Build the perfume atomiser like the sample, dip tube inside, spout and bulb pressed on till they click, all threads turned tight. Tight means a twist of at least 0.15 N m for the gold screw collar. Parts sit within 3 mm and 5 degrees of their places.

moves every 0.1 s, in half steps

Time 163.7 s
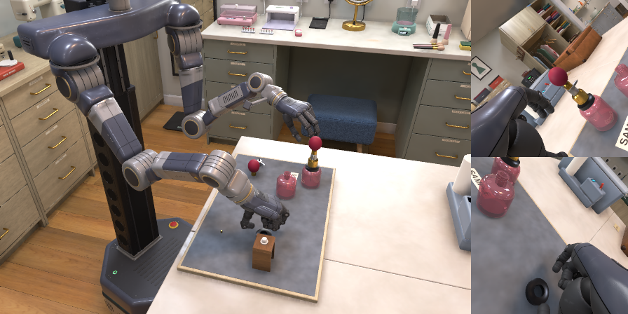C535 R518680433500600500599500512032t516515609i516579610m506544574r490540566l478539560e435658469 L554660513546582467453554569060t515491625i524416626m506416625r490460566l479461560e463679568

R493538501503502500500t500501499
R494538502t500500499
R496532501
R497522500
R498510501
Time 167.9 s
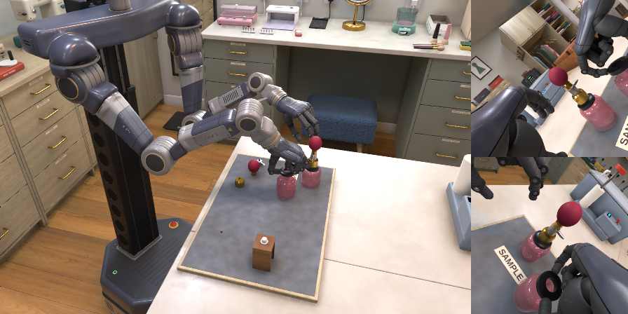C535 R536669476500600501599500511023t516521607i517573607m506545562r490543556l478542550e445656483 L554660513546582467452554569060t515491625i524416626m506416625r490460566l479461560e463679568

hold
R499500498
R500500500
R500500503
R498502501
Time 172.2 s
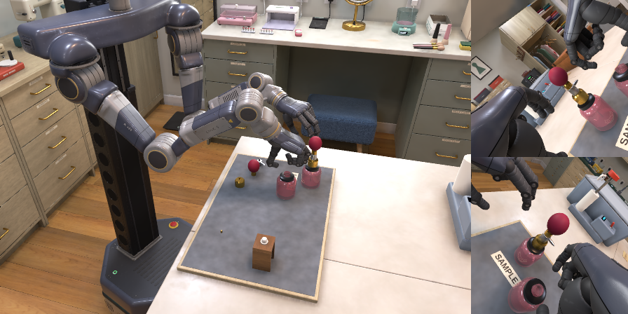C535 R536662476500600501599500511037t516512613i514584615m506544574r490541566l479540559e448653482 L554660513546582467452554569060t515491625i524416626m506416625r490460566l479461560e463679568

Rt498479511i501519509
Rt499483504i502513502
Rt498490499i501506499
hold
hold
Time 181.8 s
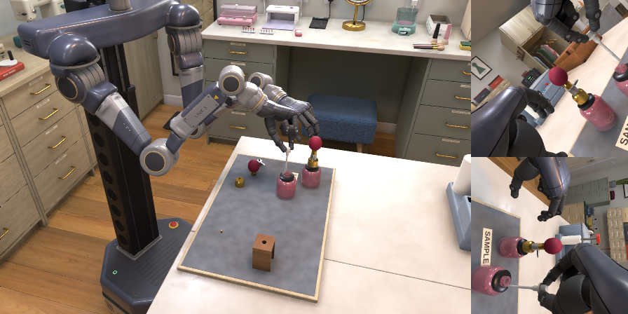C535 R535645477528582450587500549002t515535624i516558626m507544567r490541560l479541554e445655480 L554660513546582467452554569060t515491625i524416626m506416625r490460566l479461560e463679568

R500502503503500495500
R498504504505500496500
R498510504503500497500
R498518501500500497500
R497530500
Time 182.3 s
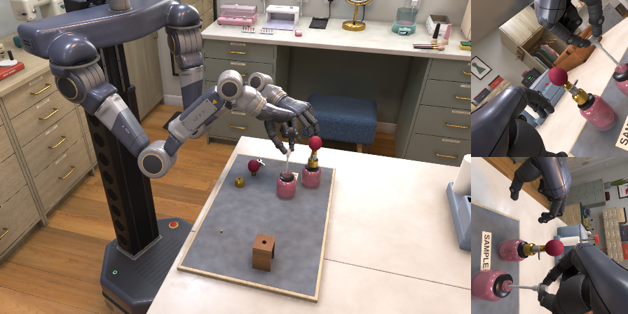C535 R535648478531582452587496549002t515535624i516558626m507544567r490541560l479541554e443658480 L554660513546582467452554569060t515491625i524416626m506416625r490460566l479461560e463679568

R497540500
R497548500
R498552501
R498544501
R497532500
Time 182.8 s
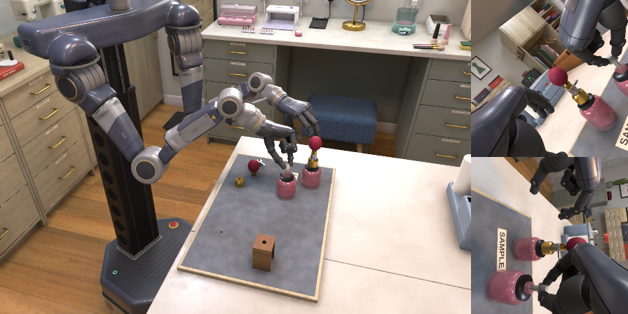C535 R535661478531582452587496549002t515535624i516558626m507544567r490541560l479541554e437664482 L554660513546582467452554569060t515491625i524416626m506416625r490460566l479461560e463679568

R497520500
R497510500
hold
hold
R498498501
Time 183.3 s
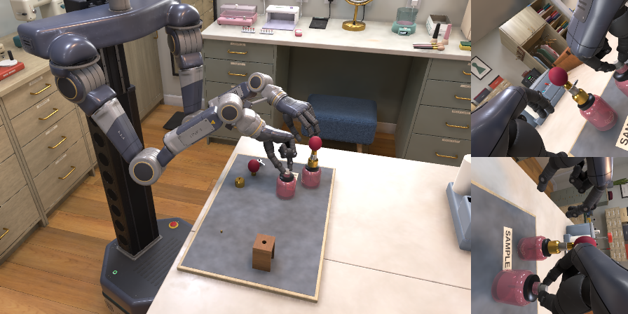C535 R535664477531582452587496549002t515535624i516558626m507544567r490541560l479541554e435665483 L554660513546582467452554569060t515491625i524416626m506416625r490460566l479461560e463679568

hold
hold
hold
Rt500502499i500497499
Rt501500500i500499500
Rt500499500i500502500
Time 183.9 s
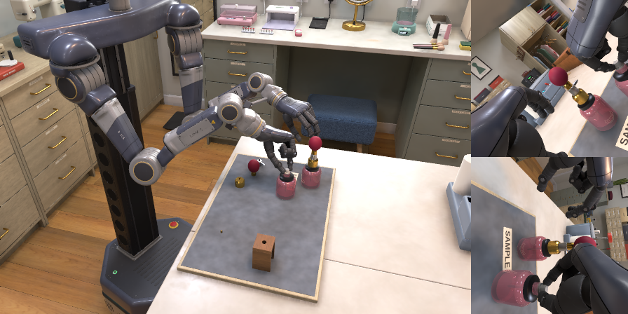C535 R535664478531582452587496549003t515534624i516558626m507544567r490541560l479541554e435665483 L554660513546582467452554569060t515491625i524416626m506416625r490460566l479461560e463679568

Rt500498500i500503500
Rt500496500i500504500
Rt500494500i499507499m500500502r500500502l500499501
Rt500496500r500499503l500498503
Ri499503499r500498503l500499504
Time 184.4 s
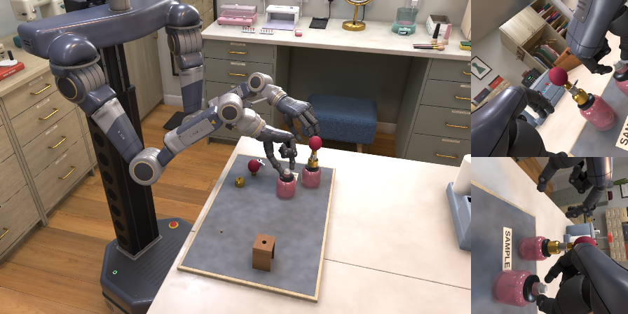C535 R535664478531582452587496549011t515528624i515565625m507544568r491541562l479540556e435665483 L554660513546582467452554569060t515491625i524416626m506416625r490460566l479461560e463679568

Rm499500502r500499503
Rl500500502
Rm500500502
Rm500500502r500501502
Rm500500502
Rm500500502
R497494500m500500502
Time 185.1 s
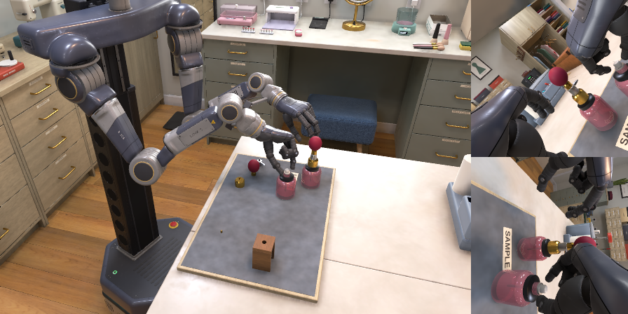C535 R535664478531582452587496549012t515528624i515566625m506544572r491540566l478539559e435665483 L554660513546582467452554569060t515491625i524416626m506416625r490460566l479461560e463679568

R497484500m500500502
R497466500504502502500t500491500i500509500
R497444497510506505500t500482500i500518500
R499428493516508510500t500475500i500524500
R498422491525512513500t500478500i500521500e557442495
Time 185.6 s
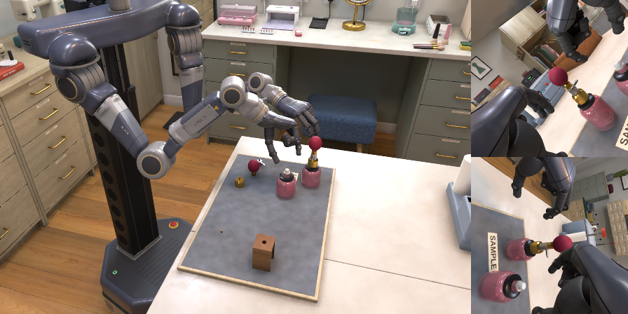C535 R535650476525588459590496544043t515508624i515587625m506544574r491541566l478539559e442658481 L554660513546582467452555569060t515491625i524416626m506416625r490460566l479461560e463679568

R496426490527514513500
R498436489530516513500
R497446487530516513500 L497492500
R495456486532516512500 L497482500
R495466486530516510500 L496466493501498502500t500495500i500504500m500505500
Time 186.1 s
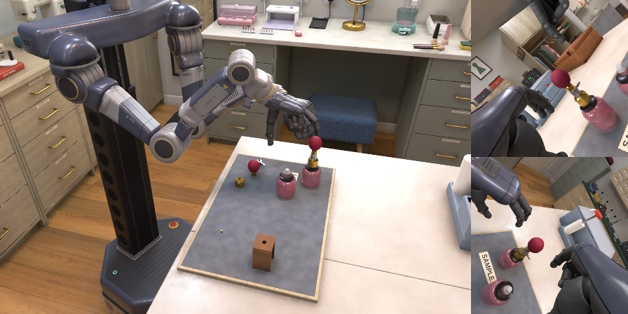C535 R534636474508598484596496529057t515498624i515595625m506544574r491541566l478539559e454643479 L554657513546583467452554569060t515491625i524416626m506416625r490460566l479461560e463679566

R495472486532516509500 L494448478503494503500
R495478486532516509500 L490438461505486506500t500495500i500505500m500505500
R495484486532516506500 L484436448508480509500t500496500i500505500m500505500
R494490484531516505500 L477444443509476513500t500496500e510452414
R494496484531516505500 L471454446508472515500t500496500i500503500
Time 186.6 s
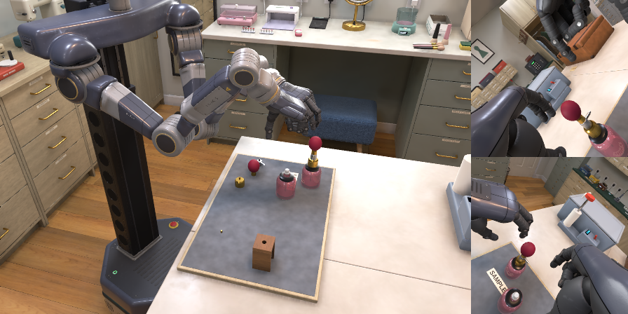C535 R533631471501599514599497513057t515498624i515595625m506544574r491541566l478539559e457636477 L550642501542588479436545563045t515484625i524424626m506424625r490460566l479461560e469670548

R494502487532516504500 L465468451508470515500t500496500i500503500m500502500r500500499
R494508487534516502500 L460480458508470515500t499499500i500501500m500501500r499500500
R494514487534516502500 L457488463506470516500
R494518487533516501500 L455496467505470514500
R494524487531516499500 L454506471503470516500
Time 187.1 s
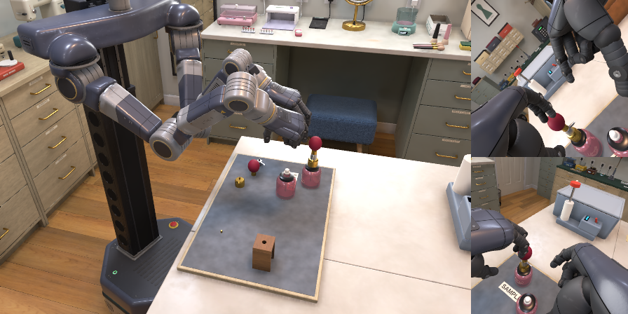C535 R532635468504589545600498496057t515498624i515595625m506544574r491541566l478539559e455638477 L539639490532595495415531543042t515482625i524425626m506425625r489460566l479461560e464660535

R494530487531516499500 L449516475502470517500r501500500
R492536488533516498500 L445526479502472517500
R492542488534516497500 L441534485500472516500
R492548488533518495500 L438542490499470517500
R494554490530518495500 L437552494497470518500
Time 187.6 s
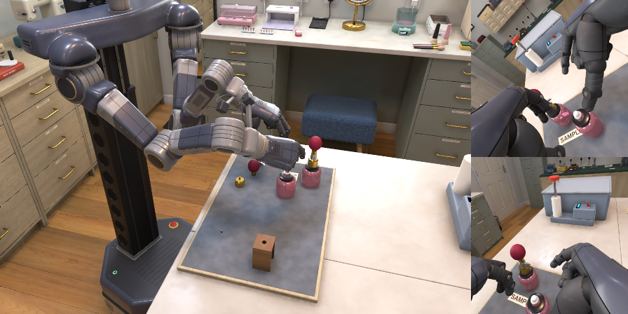C535 R531646465515570569598499479057t515498624i515595625m506544574r491541566l478539559e450649479 L522648485517599502403516517042t515482625i524425626m506425625r490460566l479461560e456658532

R492562491532516494500 L435560499497470518500
R492570491533516492500 L435566504498472515500
R492582491530516492500 L436570509496476514500
R493592492529516491500 L440572513495478512500e467526532
R495586494526514490500 L451560514495484510500e473522529
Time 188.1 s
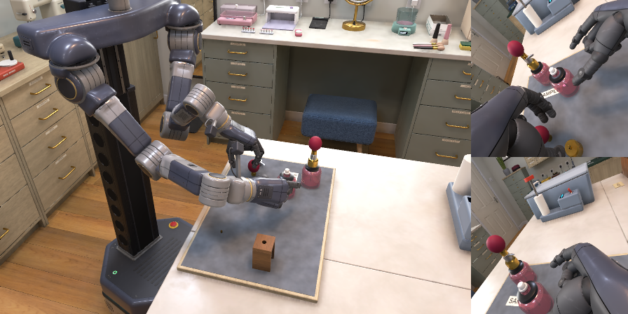C535 R530667463532545583594500465057t515498624i515595625m506544574r491541566l478539559e441662485 L504668487503600501400503493042t515482625i524425626m506425625r490460566l479461560e447664539

R495570497520512493500 L468540512498490507500e484514522
R496546498512508495500 L483522507498494504500
R498520501
hold
L500498503500500500500
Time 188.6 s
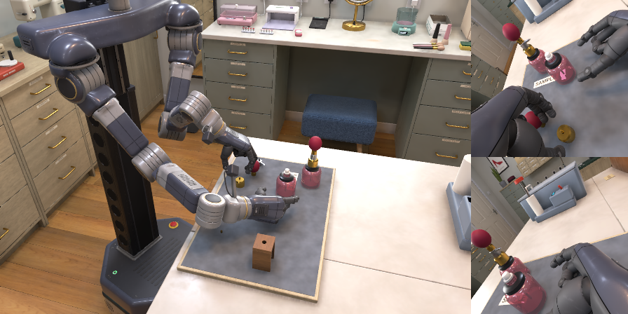C535 R530675462537538585592500460057t515498624i515595625m506544574r491541566l478539559e437665487 L501672488500600500401500489042t515482625i524425626m506425625r490460566l479461560e445666542

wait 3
R501496504 L500498503
hold
hold
L500498503
hold
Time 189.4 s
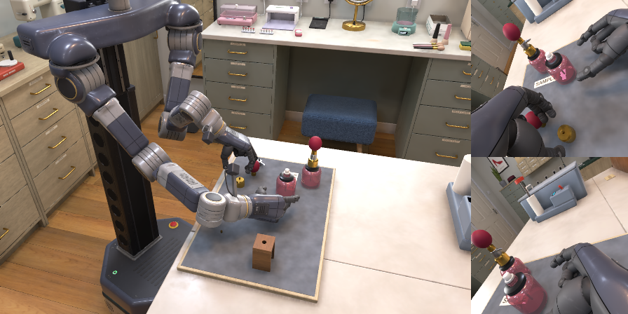C535 R530675462537538585592500460057t515498624i515595625m506544574r491541566l478539559e437665487 L501672488501600500401501489042t515482625i524425626m506425625r490460566l479461560e445666542

hold
Rt500499500i501502500m500499505
Rt500496500i504506500m499504523
Rt500492499i507509499m498523542
Rt500491499i507508499m499555544
Ri505505499m499556527
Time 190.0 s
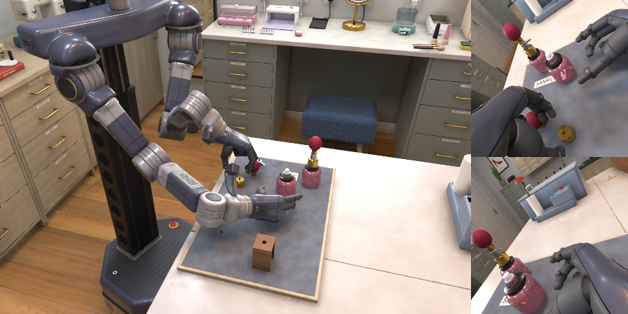C535 R530675462537538585592500460079t515491624i522604625m504566617r491541566l478539559e437665487 L501672488501600500401501489042t515482625i524425626m506425625r490460566l479461560e445666542

Rm502537507
Rm502516500
hold
hold
Rm500501500
L500500503t500497500i500503500m500503500
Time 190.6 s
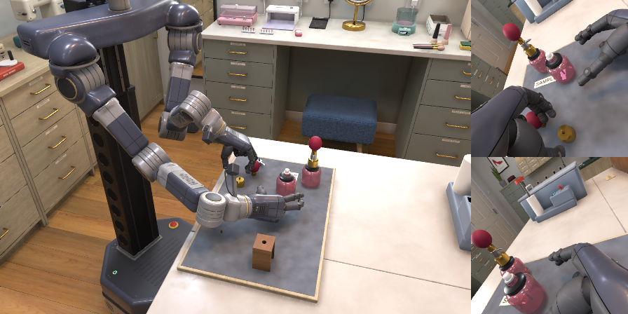C535 R530675462537538585592500460096t515488623i524605625m506606626r491541566l478539559e437665487 L501672488501600500401501489042t515482625i524425626m506425625r490460566l479461560e445666542

L501508502t501495499i500503499m500502499
L500516500t500497500i500502500m500502500
L498528501t500496500i500502500m500501500
L500536503t500501500i500499500m500499500
L500536503t500501500i500499500m501500500
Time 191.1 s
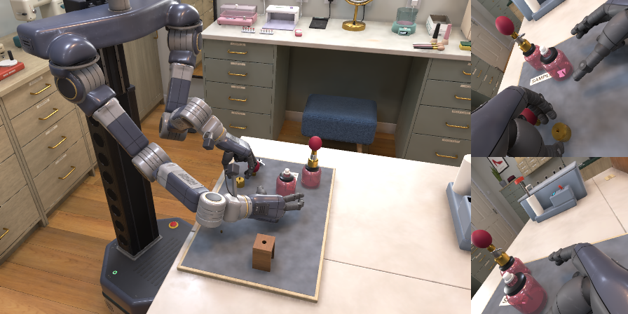C535 R530675462537538585592500460096t515488623i524605625m506606625r491541566l478539559e437665487 L501678488501600500401501489034t515477624i524428625m506427625r490460566l479461560e445668545

L498530501i500499500
L498520501
Rt500509502i500495501m500496500 L500510503t500496500i500504500m500503500
R500500506t500516502i500487501m500488500 Lt500495500i500505500m499504500
R501500510t500515501i500489500 Lt500495500i500505500m499504500
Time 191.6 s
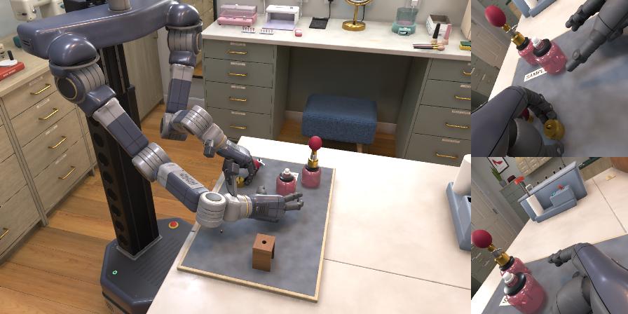C535 R530675462537538585592500460089t515496625i524598627m506601626r491541566l478539559e437665487 L501683488501600500401501489031t515476624i524430625m507430625r490460566l479461560e445670548

R505500514t500511500m500489500 L498498501t500496500i500505500m500504500
R506502519t500502499m500495500 Lt500496500i500504500m500504500
R507504523t500502500i500496500m500495500 Lt500499500i500501500m500499500
R510504526i500499500m500500499 Lt501495499i500502499m500500499r500500499l500500499
R509504529t500507500i500498500m500498500r499500499 L498490501t501491498i499504499m500502499r500500497l501500497
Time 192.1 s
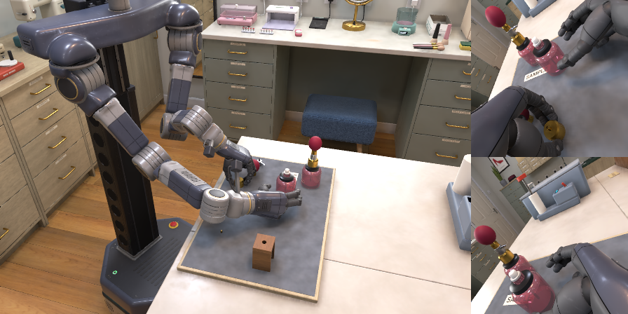C535 R532676467537538585592500460070t516506625i524590625m506590625r491541566l478539559e437666490 L501683488501600500401501489026t515473625i524433626m506432625r490460566l479461559e445670547

R511504530t499501500i500498500m500497500r499500500 L500476503t501489497i499506498m500504499
R511504530t500502500m500497500 L501456502500498500500m500504499r500500497l501499497
R511504528t500497500 L506440500t501490497i499508498m500505499r500500497l501500497
R507502520l501500501 L517432495500494500500
R502502511 L533430489500488500500r499500497l500500498e503450439
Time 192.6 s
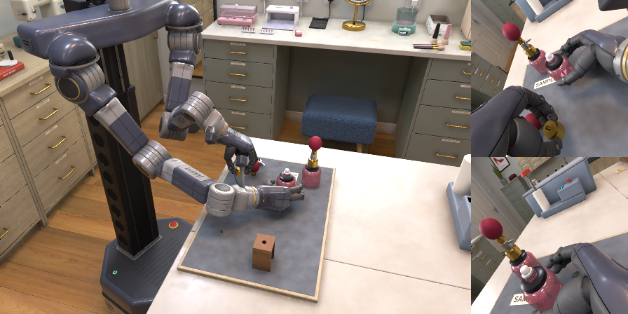C535 R535677474537538585592500460066t515507625i524588625m506588625r490540566l478539559e436667494 L503670487500600500401500486023t515471624i524434625m506433625r491460561l480461555e446665540

R500500506 L552432484500482500500i499506499r499500497l500500498e495430427
L564440479500478500500e506422428
L572452476500476500500r500499498l500499498e534428438
L581466477499474498500e554434450
L584486477499472498500
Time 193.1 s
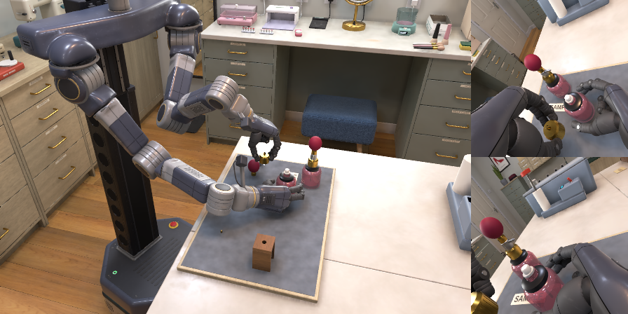C535 R535678475537538585592500460067t515506625i524588625m506588625r490541566l479539560e436667494 L522656481500600500406500466023t515471624i524434626m506433625r490459558l479460552e452645522

L575504477499474498500i499507498r500499499l500499499
L555512484499482498500
L532512491499488498500
L513506497r500499499l500499500
hold
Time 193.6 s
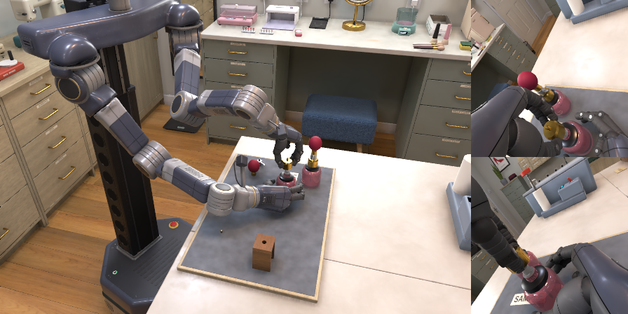C535 R535678475537538585592500460067t515506625i524588625m506588625r490541566l479539560e436667494 L535658476500600500413500451023t515472624i524434625m506434625r490458557l478459551e463637518

hold
hold
hold
hold
Rt500508500i500492500m500492500
R500498503t500511500i500488500m500488500
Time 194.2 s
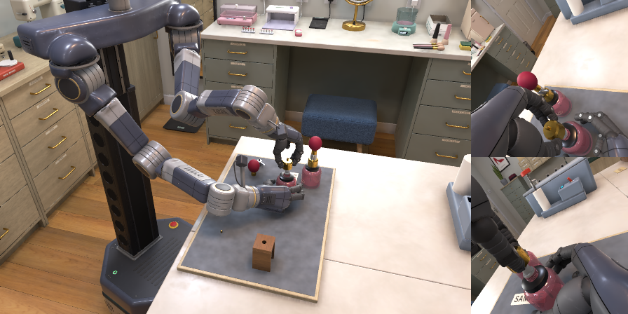C535 R535678475537538585592500460059t515510625i524583625m506584625r490541566l479539560e436667494 L535658476501600500413500451023t515472624i524434625m506434625r490458556l478458551e463637518

Rt500511500i500488500m500488500
Rt500506500i500497500m500498500
Rt502526495i499489498m500491497r500500497l500500498
Rt504544487i498481496m500483494
Rt504548483i498476495m499479493l501500497
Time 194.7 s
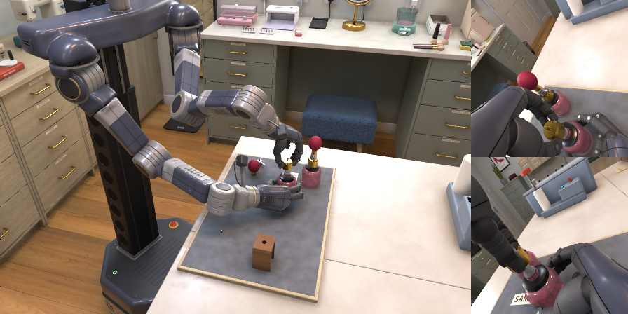C535 R536678475537538585592500460051t515514624i524581625m506580625r490540564l479539558e436667494 L535658476501600500413500451023t515472624i524434625m506434625r490458556l478458551e463637518

Rt505549482i498472494m499475492r500500497l501501497
Rt505548482m499474492
Rr500500497l500500498
Rr500500497l500500498
Lt502485496i499508498m500507497r499499500
Rr500501497l500501498 L500500503t502484496i499509498
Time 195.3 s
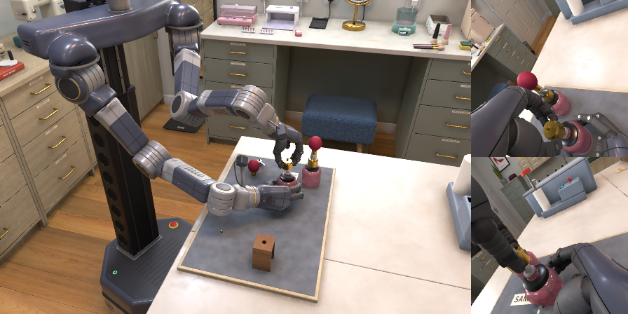C535 R536678475537538585592500460051t515515625i524581625m506580625r490540560l479540554e436667494 L535658476501600500413500451023t515472624i524434625m506434625r490458556l478458551e463637518

L501500502m500508497
Rt505546483m499475492r500501498l500501498 L501504502
L501508502
L501512502
Ri497473494r500501499 L500514503
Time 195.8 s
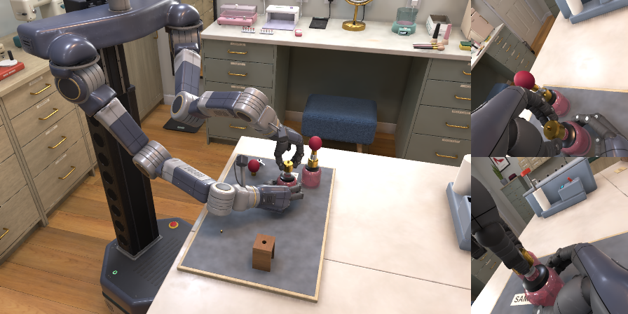C535 R536678475537538585592500460051t515515625i524581625m506580625r490541557l478541552e436667494 L536660476501600500413500451022t515471624i524435626m507434624r490457556l478458551e463638519

L498516504
L498512504
L500508503
L500504503500512500500
L500500503500534500500
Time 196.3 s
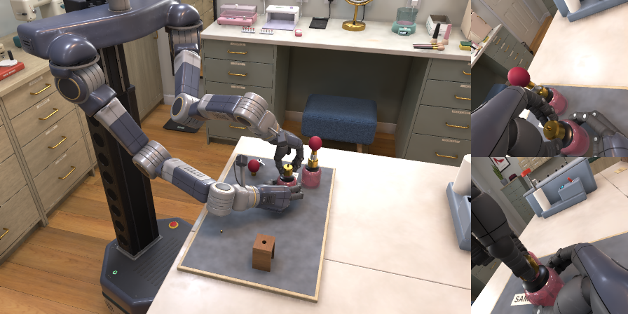C535 R536678475537538585592500460051t515515625i523581625m506580625r490542556l478541551e436667494 L536663476501600500411500454022t515472624i524435626m507434624r490457556l478458551e463640520

L497500503500558500500
L497500503500580500500
L498500504500594500500e483544529
L498500504500598500500
L500500503500596500500
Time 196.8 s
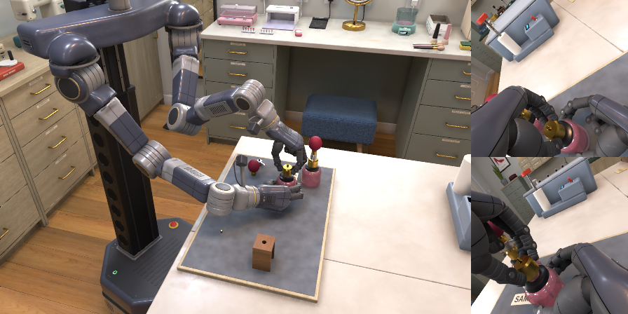C535 R535678475537538585592499460051t515514625i523580625m506579625r490542556l478541551e436667494 L536663476500600500404500528022t516471624i524435626m507434624r490457556l478458551e458652527

L500500503500596500500
L500500503500598500500
L500500503500598500500
L500500503500596500500e559480494
L500500503500598500500t502485496m499506498
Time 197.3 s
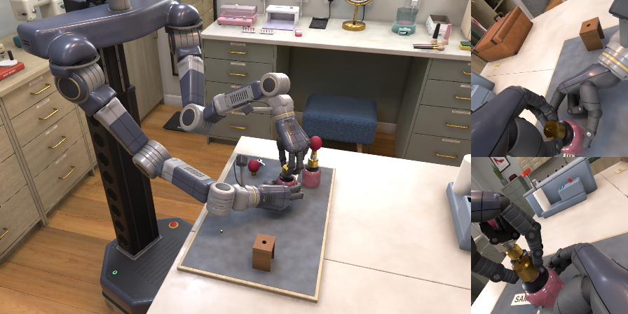C535 R536678475537538585592499460051t515514625i523580625m506579625r490542556l478541551e436667494 L536663477500600500464500593022t516471624i524434626m507434624r490457556l478458551e470652528

L500500503500598500500
L500500503501598502500
L498500501501598502500
L498500501501598502500e579432505
L500500503500586500500
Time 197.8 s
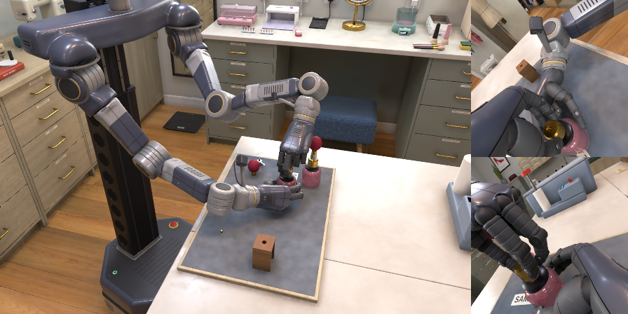C535 R536678475537538585592499460051t515514625i523580625m506579625r490542556l478541551e436668494 L537663476500600500554500584022t516471624i524434626m506434624r490457556l478458551e491638529

L498500504500568500500
L498500504500544500500
Rt504546483m500476492r500501499 L498500504500520500500
hold
hold
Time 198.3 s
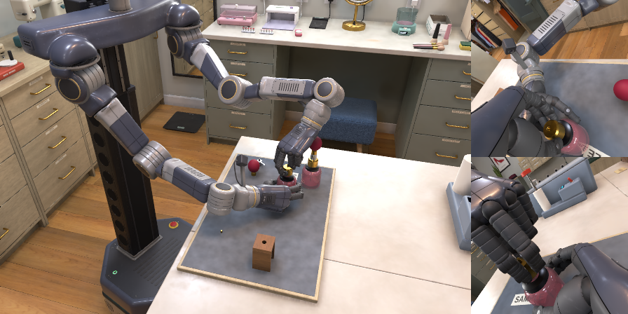C535 R536678475537538585592500460051t515514624i523580625m506579625r490543556l478541551e436668494 L537663476500600500580500559022t516471624i524434626m506434624r490457556l478458551e499629530

Lt500486496i498509497
Lt500489497i499507498m500505498
L497500503502498499500t500496499i500502499m500502499
L497500503500494500500t501501500i500499500m500499500
L498500504500476500500t501502500i500498500m500498500
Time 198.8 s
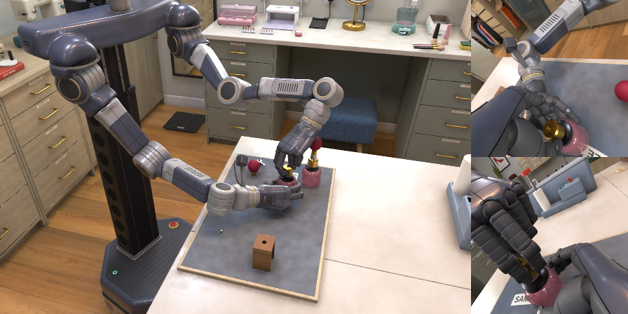C535 R536678475537538585592500460051t515514624i523580625m506579625r490543556l478541551e436668494 L537664477500600500577500563025t515472624i524433626m505433625r489457556l478458551e499630530

L498498504500452500500t501503500i500497500m500497500
L497498503500428500500t500505500i500496500m500497500
L496500501500412500500t500505500i500495500m500495500r500501502l501502503e428560491
L496500501500404500500i499497500m501497501r500502506l500501503
L496498501502402499500t500502500i499499500m501500501r500501505l501502505
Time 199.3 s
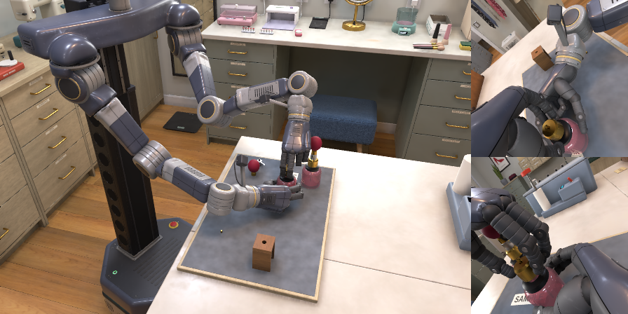C535 R536678475537538585592500460051t515514624i523580625m506579625r490543556l478541551e436667494 L536664477500600500511500599036t516478624i524427626m506427625r490459560l478459554e482645528

L497498500502402499500l500501503e425540499
L497498500500402500500t499500500i500501500m500501500r500500502
L497498500500402500500r500500502l500500502
L497498500499402498500
L497498500500404497500r500500502e451502493
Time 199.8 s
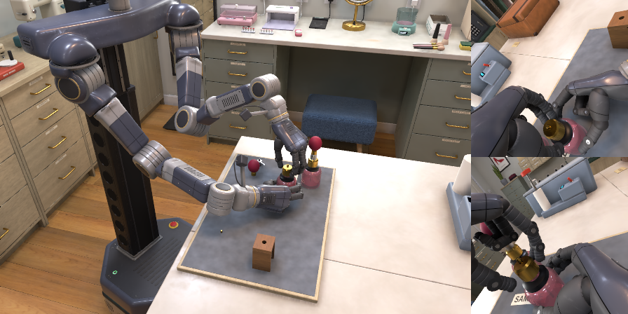C535 R536678475537538585592500460051t515514624i523580625m506579625r490543556l478541551e436667494 L536664477500600499426501567035t515478624i524428626m506428625r490459564l478460558e464654529

L497498500502404499500l501500501
L497496497500402500500l501500501
L497498497500402500500r500501501
L499498498500402500500l500500501
L500498500500404500500r500501501
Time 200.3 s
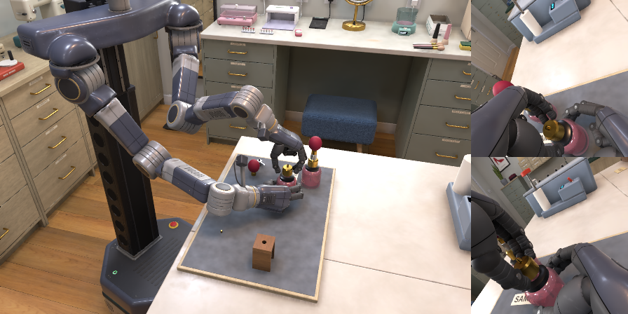C535 R536678475537538585592500460051t515514624i523580625m506579625r490543556l478541551e436667494 L536664476500600500402500481035t515478624i524428626m506428625r490460565l478460559e459648524

L501498502502420499500
L500498503500440500500t500496500i500505500m500505500
L500498503500466500500i500506500
Lt500496500i500506500m500505500
Lt500496500i500504500m500504500
